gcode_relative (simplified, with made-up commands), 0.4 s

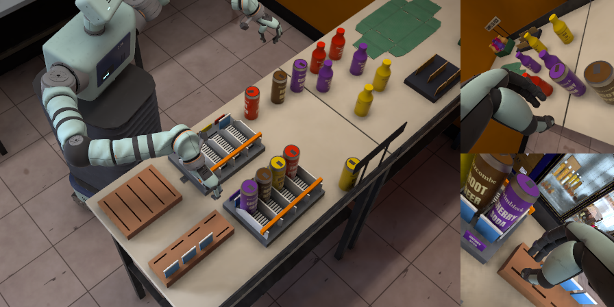R 672 -250 138, 0 1 -100, 96 -29 0, 19, tips 12 23 104, 20 55 105, 5 55 105. L 551 341 213, 0 0 -100, -83 -56 0, 23, tips 13 -22 104, 20 -57 105, 5 -57 105. Base. Camera 1129 -915 1511, -29 49 -82, 86 51 0

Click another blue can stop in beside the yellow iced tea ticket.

T1 G91 G1 X38.3 Y-87.3 Z-4.2 A-0.5 B0.1 C-0.5 S19.3
T2 G91 G1 X0.0 Y0.0 Z0.0 A0.0 B0.0 C0.0 S22.7
